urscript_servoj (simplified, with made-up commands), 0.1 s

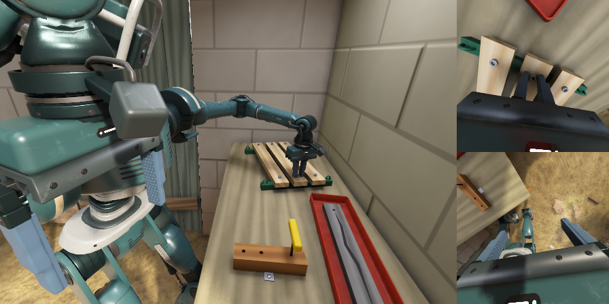R joints 126 60 -84 116 -55 113 -116, 320 -252 1161, 0 0 -100, 0 -100 0, 110. L joints 73 75 -78 93 -95 86 149, 437 452 881, -1 1 -100, -75 -66 0, 19. Torso joints 362. Base. Camera 496 -360 1322, -38 83 -41, 91 42 0
right: servoj([2.1979, 1.0526, -1.4725, 2.0274, -0.9679, 1.9798, -2.0212])
right: rq_move(0)
left: servoj([1.2758, 1.3053, -1.3594, 1.6231, -1.6578, 1.5095, 2.6087])
left: rq_move(210)
set_torso([0.362])
set_base([0.000, 0.000, 0.0000])

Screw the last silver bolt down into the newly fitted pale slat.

left: servoj([1.2670, 1.3046, -1.3479, 1.6220, -1.6581, 1.5136, 2.8430])
left: rq_move(254)
set_base([0.000, 0.000, 0.0001])
